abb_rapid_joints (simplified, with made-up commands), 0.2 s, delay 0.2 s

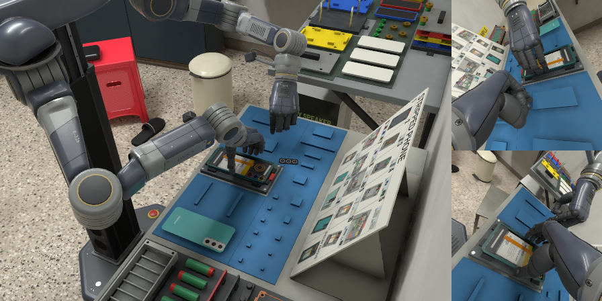R joints 27 67 -90 92 85 -59 -30, 418 36 40, 0 -2 -100, 0 100 -2, 71, tips 15 3 125, 21 90 126, 4 89 125, -13 90 122, -27 88 109. L joints 61 62 -84 92 93 -70 -44, 459 167 54, -6 -8 -99, -35 94 -5, 0, tips 21 -44 81, 18 -48 124, 6 -44 74, -10 -40 66, -22 -39 60. Torso joints 587. Base. Camera 798 -706 834, -36 64 -67, 89 46 -5
T_ROB_R: MoveAbsJ [26.9,67.4,-89.9,91.5,84.7,-58.5,-30.4], v10, fine, tool0;
T_ROB_R: g_MoveTo 71.4;
T_ROB_R: Set_thumb [15.2,3.3,124.9];
T_ROB_R: Set_index [20.7,90.3,125.9];
T_ROB_R: Set_middle [3.7,89.0,125.5];
T_ROB_R: Set_ring [-12.8,90.0,121.8];
T_ROB_R: Set_little [-27.4,88.1,108.9];
T_ROB_L: MoveAbsJ [60.9,62.0,-84.0,92.2,92.7,-69.6,-43.9], v10, fine, tool0;
T_ROB_L: g_MoveTo 0.0;
T_ROB_L: Set_thumb [21.0,-44.1,80.5];
T_ROB_L: Set_index [17.7,-47.5,124.5];
T_ROB_L: Set_middle [6.3,-43.6,74.3];
T_ROB_L: Set_ring [-9.6,-40.5,66.4];
T_ROB_L: Set_little [-22.1,-38.8,59.8];
Set_torso [586.8];
Set_base [0.0,0.0,0.0];

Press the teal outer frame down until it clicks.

T_ROB_R: g_MoveTo 60.6;
T_ROB_R: Set_thumb [15.2,9.4,124.9];
T_ROB_R: Set_index [20.6,85.5,124.9];
T_ROB_R: Set_middle [3.8,84.4,124.5];
T_ROB_R: Set_ring [-12.7,84.7,121.8];
T_ROB_R: Set_little [-27.4,87.1,108.9];
T_ROB_L: Set_thumb [21.2,-43.7,80.8];
T_ROB_L: Set_index [17.7,-47.5,124.7];
T_ROB_L: Set_middle [6.3,-43.4,74.7];
T_ROB_L: Set_ring [-9.6,-40.5,66.3];
T_ROB_L: Set_little [-22.3,-38.5,60.3];
Set_base [-0.2,0.1,0.0];
